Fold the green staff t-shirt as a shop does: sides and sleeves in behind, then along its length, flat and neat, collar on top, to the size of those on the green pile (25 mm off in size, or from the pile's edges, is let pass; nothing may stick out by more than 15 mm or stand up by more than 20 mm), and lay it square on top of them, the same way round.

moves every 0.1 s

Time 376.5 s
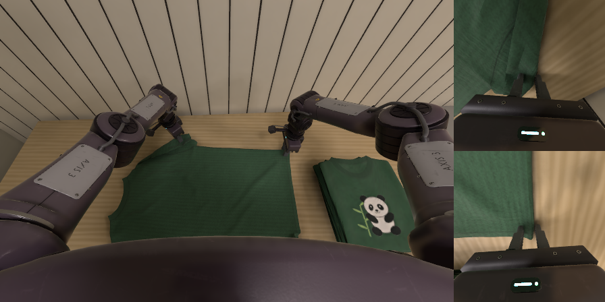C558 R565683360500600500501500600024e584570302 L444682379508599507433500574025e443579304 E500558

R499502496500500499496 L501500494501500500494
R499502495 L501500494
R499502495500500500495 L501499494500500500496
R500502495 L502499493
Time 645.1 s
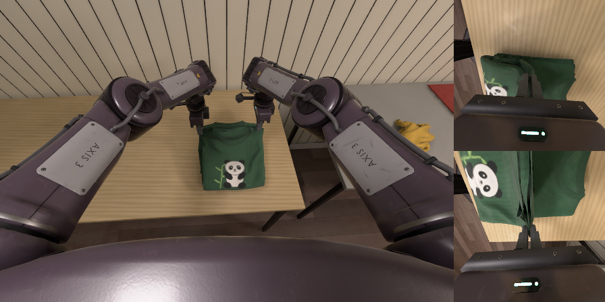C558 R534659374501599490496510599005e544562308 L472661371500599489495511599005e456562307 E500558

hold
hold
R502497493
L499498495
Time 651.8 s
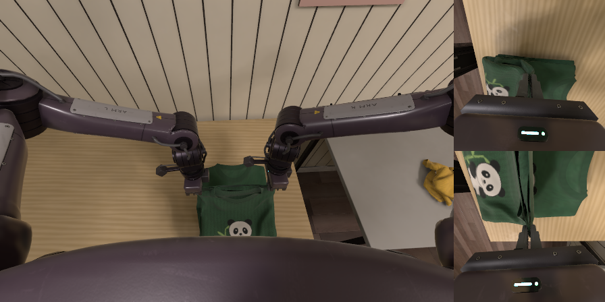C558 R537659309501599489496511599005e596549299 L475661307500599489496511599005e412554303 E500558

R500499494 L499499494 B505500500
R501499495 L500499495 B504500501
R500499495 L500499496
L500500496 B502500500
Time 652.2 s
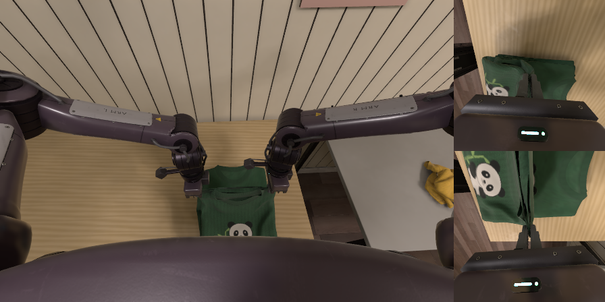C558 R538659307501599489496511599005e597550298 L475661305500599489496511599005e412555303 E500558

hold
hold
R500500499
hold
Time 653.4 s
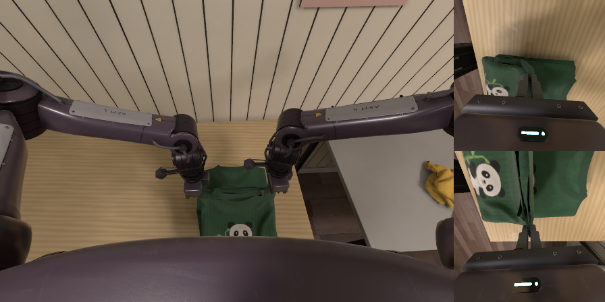C558 R538658307501599489496511599005e597549298 L475660305500599489496511599005e412554303 E500558

Re501505499 Le499504500
R500498499e502505499 L500498499e499504500
Re502505499 Le497506499
Re502507498 Le497508499
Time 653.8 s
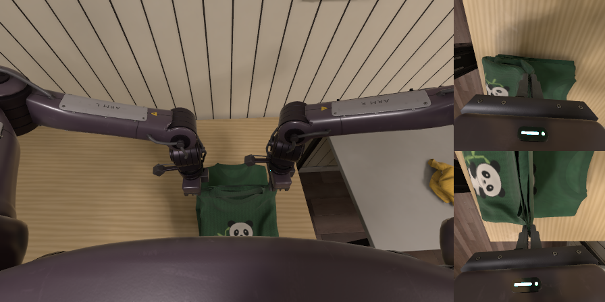C558 R538652307501599489496511599005e598546297 L475654305501599489496511599005e411551303 E500558

Re503508498 Le498508499
Re502509498 Le497508499
Re502509498 L499498499e497508498
R500499498e502510497 Le497509498
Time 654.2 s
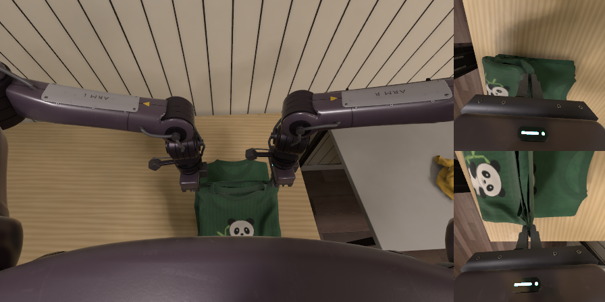C558 R538644307501599489496511599005e600541296 L475645305501599489496511599005e409546302 E500558

Re503510497 Le498510498
Re502511497 Le498510498
Re502511497 Le498510498
Re502511497 Le498511498
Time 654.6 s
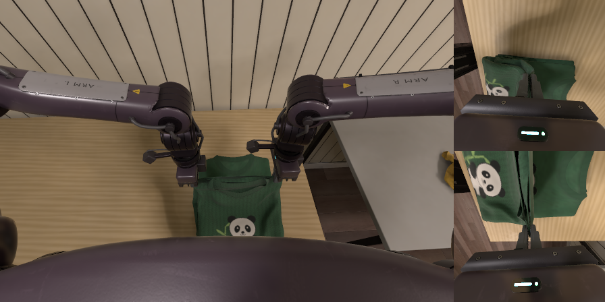C558 R538634308501599489496511599005e601537294 L475636305501599489495511599005e407541301 E500558

Re501510497 Le498510498
Re501510497 Le499510498
Re501511497 Le499510498
Re501511497 L500500498e499510498
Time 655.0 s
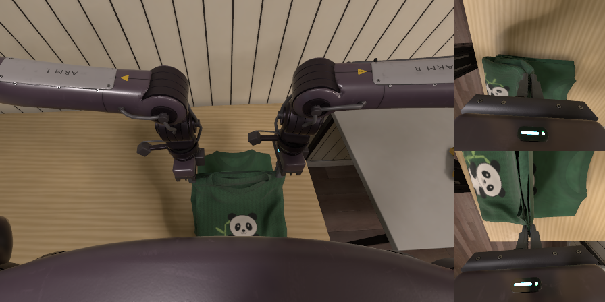C558 R538625308501599489496511599005e603532292 L475627305501599489496511599005e406537300 E500558

Re501511497 Le499510497
Re500510497 Le499510497
R500500498e500509498 Le499509498
Re500507499 Le500506499
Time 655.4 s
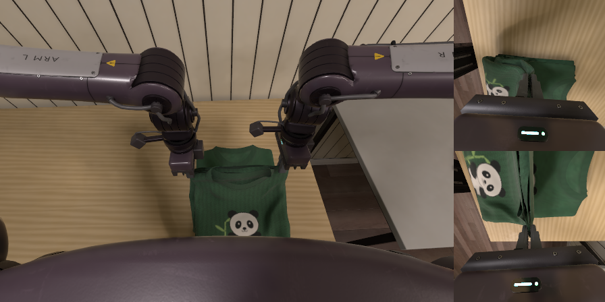C558 R538618307501599489496511599005e603529291 L475620305500599489495511599005e405533298 E500558

R500500499e499506499 Le500505499
Re499505500 L500501499
hold
Re499502501 Le501503500
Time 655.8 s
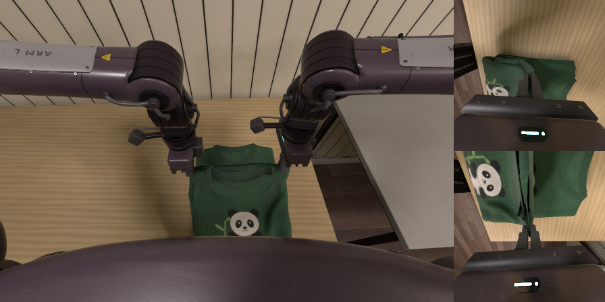C558 R538615308501599489496511599005e604528290 L475617305500599489496511599005e405532298 E500558

hold
hold
hold
hold
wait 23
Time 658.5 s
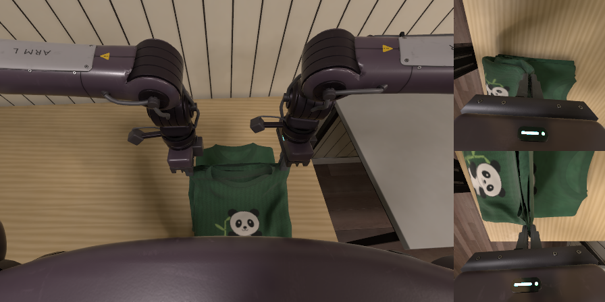C558 R538615308501599489496511599005e604528290 L475617305500599489496511599005e405532298 E500558

hold
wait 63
R500500501499501500500 L500499500499501500500
R499500503e496495502 L500499502e504494500
R499501505498501500500e494492502 L500500505498501500500e505491501
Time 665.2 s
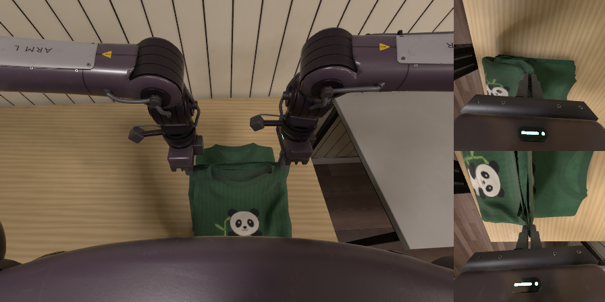C558 R537615309501599488497512599005e603527290 L475617306500599488497512599005e406531298 E500558

R500500508497500500500e492492503 L500500508497501500500e505491502
R500500510497500500500e490491504 L500500510497500500500e506494502
R499500512496500500500e487488505 L500500512497500499500e507494502
R500501513496500500500e485488506 L500500512496500499500e509491502
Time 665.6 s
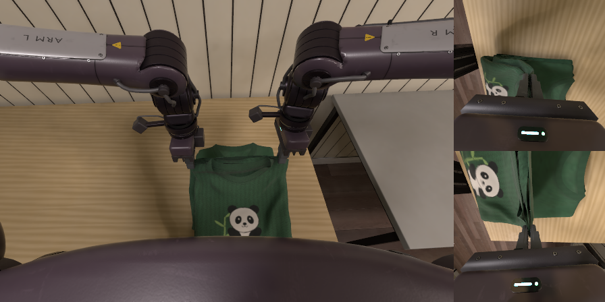C558 R537616314500598482497518598005e599523292 L476617311501599483497517598005e408527298 E500558

R500501514496500500500e484489506 L499500513496500500500e512489503
R500500513496500500500e485494507 L500500512496500500500e513491503
R500500512496500500500 L500500512496500500500e512495504
R500500510497500500500 L500500511497500500500e510498504
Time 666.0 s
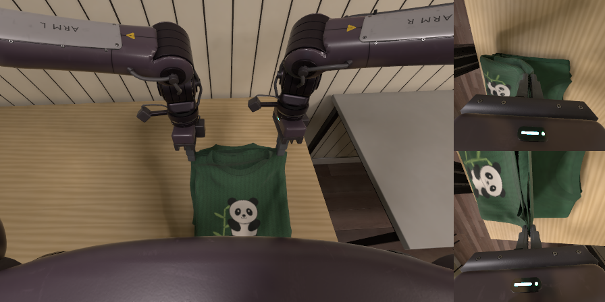C558 R538616320500597477497523597005e593520294 L476618317501597477497523597005e413523299 E500558

R500500509498500499500 L500500508498500500500e509500504
R500500506498500499500 L500500505498500500500e508498503
R500500503 L499500503e507496502
R500500500499500500500 L500499501499500500500
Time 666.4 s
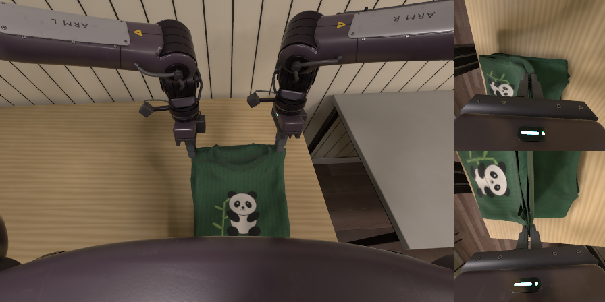C558 R538617323501597475497525597005e590520296 L476618320501597475497525597005e416522300 E500558

L500499499
hold
R500499499
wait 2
R499499500
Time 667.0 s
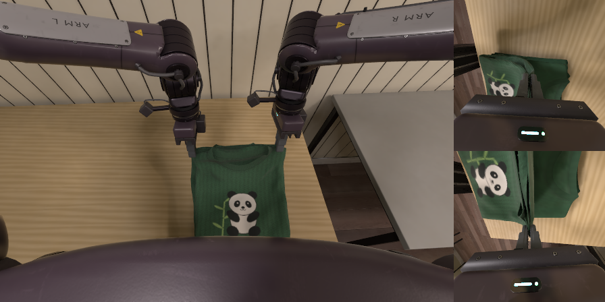C558 R538617323501597474497526597005e590520296 L476618320501597474497526597005e416522300 E500558

R499500501
R499500501
hold
hold
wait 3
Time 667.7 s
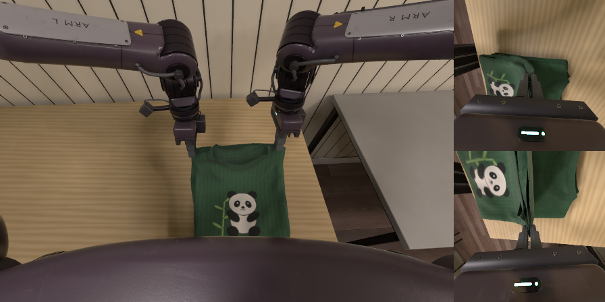C558 R537617324501597474497526597005e589520296 L476618320501597474497526597005e416522300 E500558

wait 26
R500500500499499500500 L500500500499499500500
R500501502 L500502502
R500503504498499500500 L499504505498499500500
R500505505497500500500 L499504507497500499500
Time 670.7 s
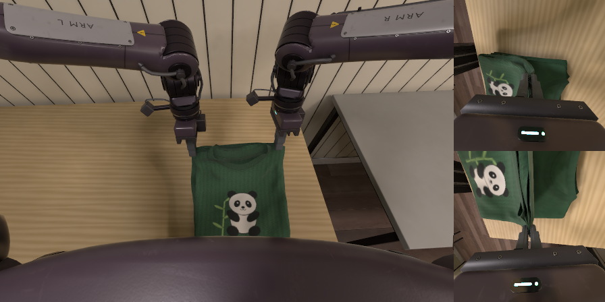C558 R537618325501596472496528596005e588521298 L476619321501596473496527596005e417523301 E500558

R500506506497501500500 L499505508497501499500
R499506506498501500500 L500506507497501500500
R500506505498500500500 L500506505
R500507505498500500500 L500507505498500500500
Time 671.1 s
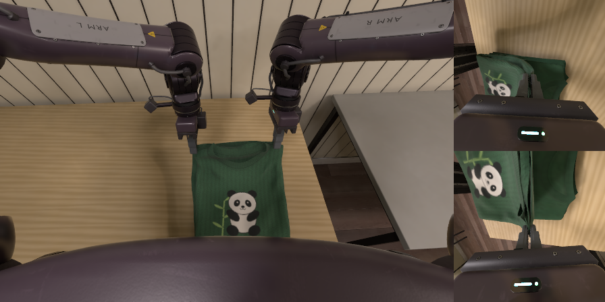C558 R537621328501595469497531595005e584523300 L476622325501595469497531595005e421525303 E500558

R500508505498500500500 L499508505498500500500
R500509506498500500500 L499509505498500500500
R500510506498500500500 L500510505498500500500
R500511505498500500500 L500510506498500500500
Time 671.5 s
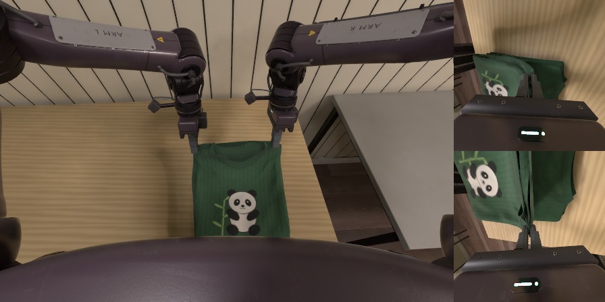C558 R537625331501594466497534594005e581526302 L475626328501594466497534594005e424528305 E500558

R500511505498500500500 L500510505
R500510505 L500510504499500500500
R500510504499500499500 L500510504498500500500
R500510504498500499500 L500510504
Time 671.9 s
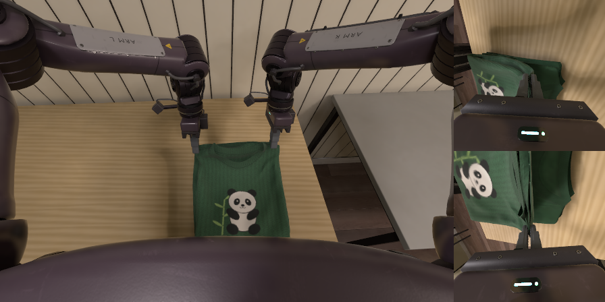C558 R537630334501593464497536593005e577529305 L476631330501593463497537593005e428531307 E500558

R499511504498500500500 L499510504499500500500
R499511504 L499510504498500500500
R500511504499500500500 L500511503
R500511504498500500500 L500511503499500500500
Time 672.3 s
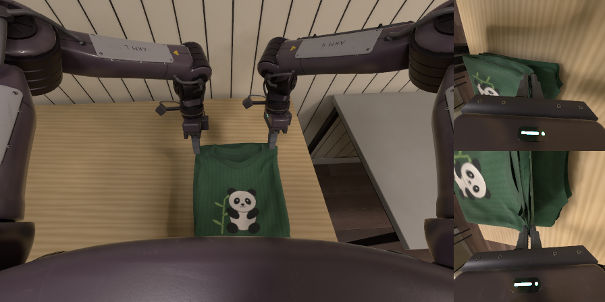C558 R537635336501592461497539592005e573533307 L476636332501592461497539592005e432535308 E500558

R500510503 L500510503499500500500
R500510502499500500500 L500509503499500499500
R500507501 L500506501
R500504500 L499504500499500500500
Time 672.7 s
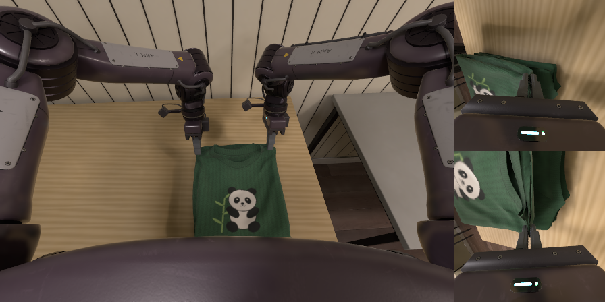C558 R537640338501592460497540591005e569537308 L476640334502592460497540592005e434538309 E500558

hold
hold
hold
hold
R500499499499500500500
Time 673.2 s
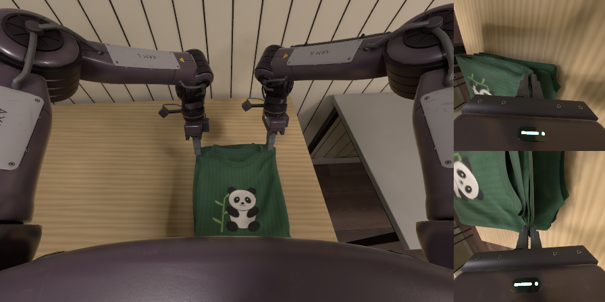C558 R537640338501592460497540592005e569537308 L475641334501591459497541591005e435539309 E500558

hold
hold
hold
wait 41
R501501498 L500501499
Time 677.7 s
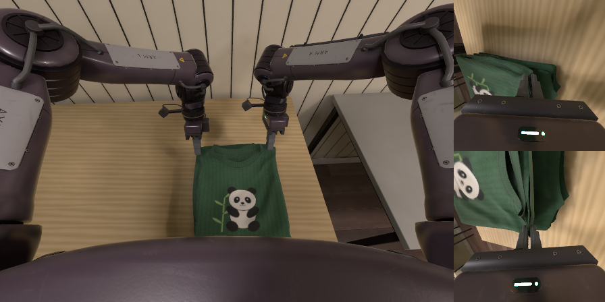C558 R537640338501591459497541591005e568537308 L475641334501591459497541591005e435538309 E500558

R501502499499499499500 L500502500500499500500
R501504501 L500504501
R500506501 L500506501
R500507502 L500507501
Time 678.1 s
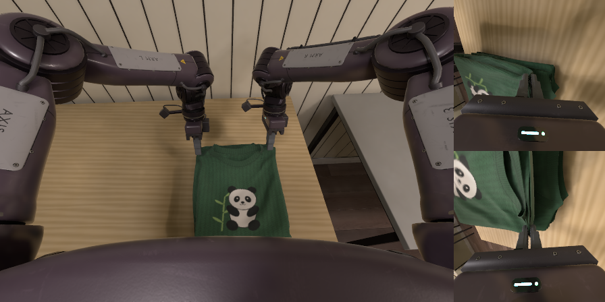C558 R538642339502591458497542591005e566539309 L476643335502591459497541591005e436540309 E500558

R501508502 L500507502
R501507502 L500507502
R501506501 L500506502
R500505501 L500505501
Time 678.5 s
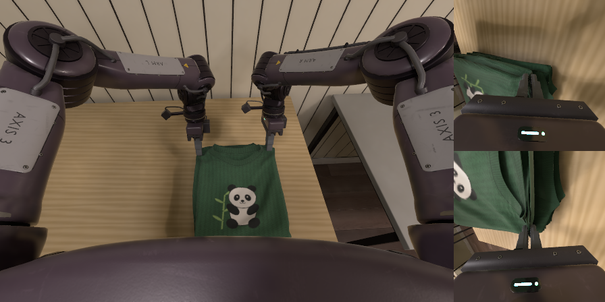C558 R538646341502591458497542591005e564541310 L476646337502591459497541591006e438543310 E500558

R500504500 L500503501
L500502500501500500500
hold
hold
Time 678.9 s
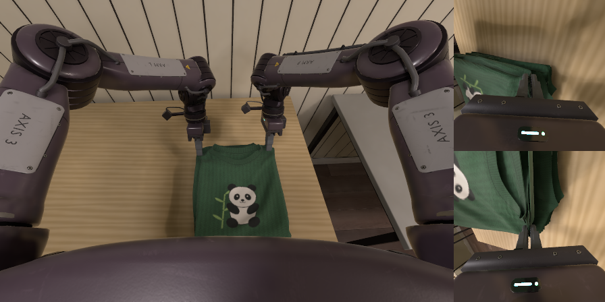C558 R538646342502591458497542591005e563542310 L476647338502591459497541591006e439543310 E500558

hold
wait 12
R501500498501501500513 L499500500501500501512
R501499499501501500522 L499499500501500501521
R501498499 L499498501
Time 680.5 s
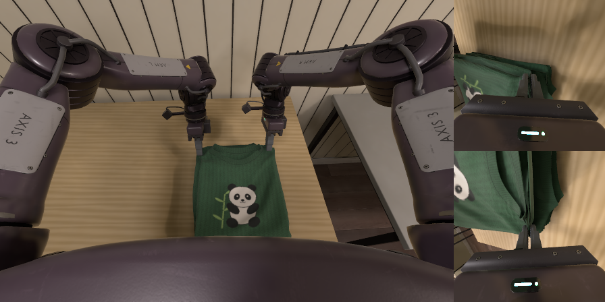C558 R538646342501591459497541591005e564542310 L476646338501591459497541591006e439543310 E500558

R500498500501500500500 L499498501
L499499501502500500500
R500498500501500500500 L500499500
R500498500502500500500 L500498500
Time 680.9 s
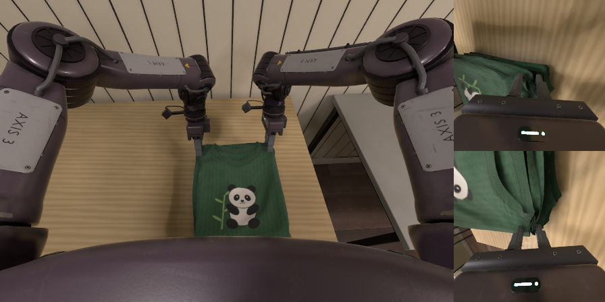C558 R538646342501592460497540592027e565541309 L476646338501592460497540592027e439542310 E500558

R500499500 L500499501502500501500
R500500502502500500500 L499500502
R500500504502500500500 L499500504502500500500
R500500506503500500500 L499500506503500500500
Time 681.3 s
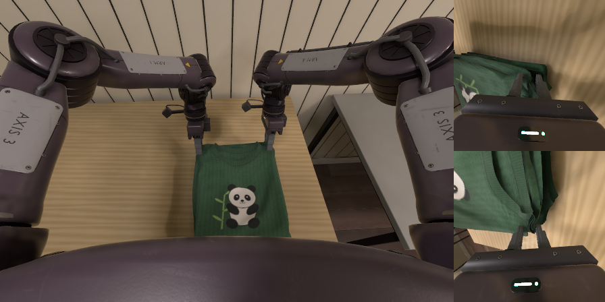C558 R538646344501593463497537593027e565541309 L476646340500593463497537593027e439542310 E500558

R499500507503500500500 L499500507504500500500e504498500
R499500508504500500500 L500500508504500500500
R500500509504500500500 L500500509504500500500
R500499509504500500500 L499500509504500500500
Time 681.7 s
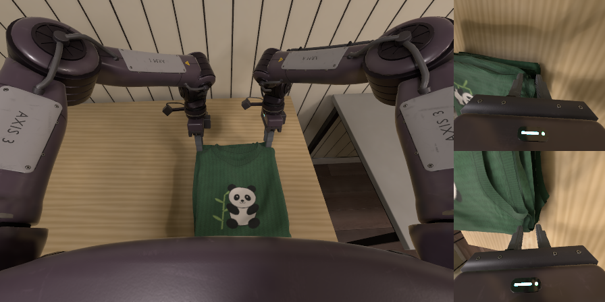C558 R538646348501595468497532595027e565541309 L476646344500595468497532595027e440541310 E500558

R500499508504500500500 L499499508504500500500
R499499508504500500500e500506501 L499499508504500500500e501506502
R499498508504500500500e500508501 L499498508504500500500e500507502
R500497507504500500500 L499497507504500500500
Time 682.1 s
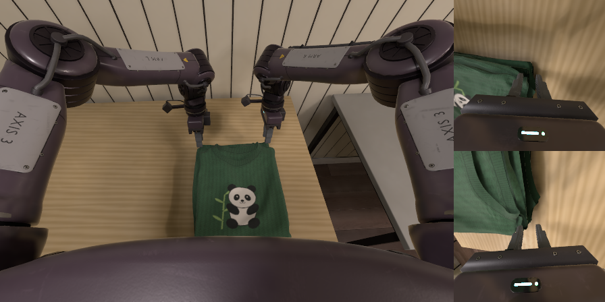C558 R537646352501596474497526596027e566542309 L475646349500597474497526596027e439542310 E500558

R500496507504500500500 L500496507504500500500
R500495505504500501500 L500495505504500500500
R500494503504500501500 L500494503504500500500
R500491500504500500500 L500491501504500500500
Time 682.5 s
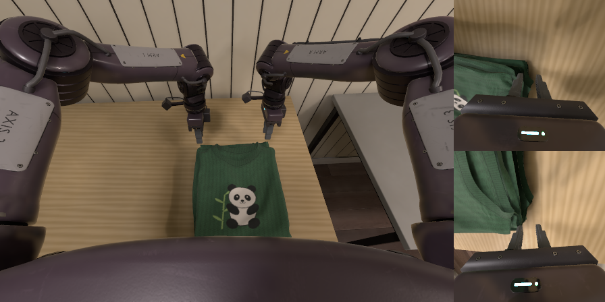C558 R537644355500598479497521598027e568540309 L475644352500598480497520598027e437540309 E500558

R500488498503500500500 L499487499504500500500
R500483497503500500500 L499483497503500500500
R500479497504500500500 L499480497503500500500
R500477497504500500500 L499477497504500501500
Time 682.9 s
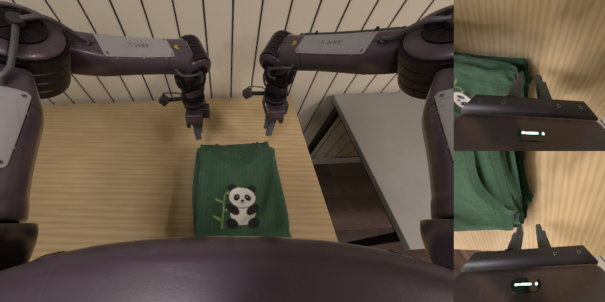C558 R537637355500599485497515599027e573535307 L475637351500599485497515599027e432535308 E500558

R500476497503500500500 L500476497503500501500
R500477497503500500500 L500478497502500500500
R500481497502500500500 L500481498502500500500
R500486498501500500500 L499485498502500500500
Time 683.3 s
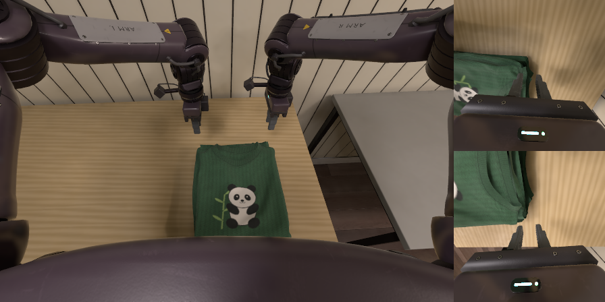C558 R537628355500599489497511599027e577529305 L475628351500599489497511599027e429530306 E500558

R499490498501500500500 L499490498
R500495498
R500498499 L500498499
hold
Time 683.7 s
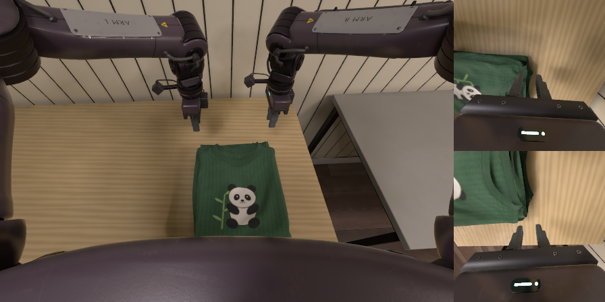C558 R537625355500600490497510599027e578528304 L475625351500599490497510599027e428528306 E500558

hold
hold
B493500500
B481500500
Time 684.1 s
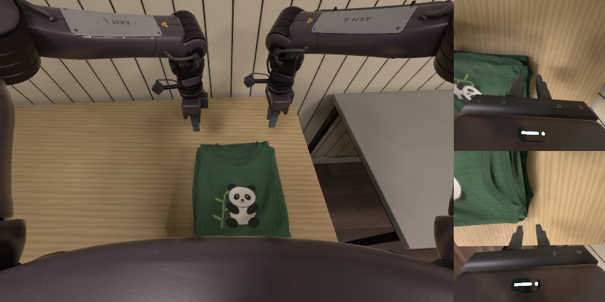C559 R537626354500599489497511599027e578528303 L475626350500599489497511599027e428528305 E500558

B467500500
B456500501
B447500501
B441500501
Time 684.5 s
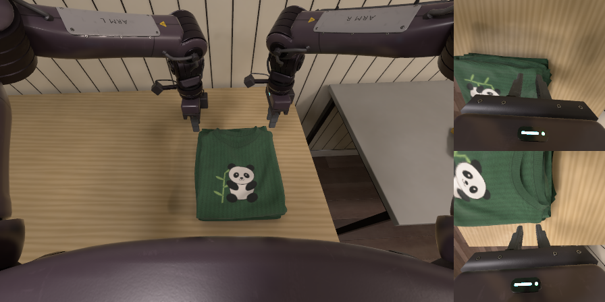C558 R537625354500600490497510599027e579527306 L475625350500600490497510599027e427528308 E500558

B439500501
B440500501
B444500500
B451500500
